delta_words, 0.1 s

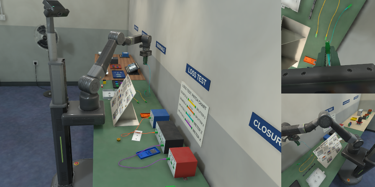R 77 553 2058, 0 100 0, 76 0 65, 10. Base. Camera 923, 2 39 92, 100 -6 0

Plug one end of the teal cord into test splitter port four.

R right 14 up 9 near 34 cw 10 close 10 B500500500
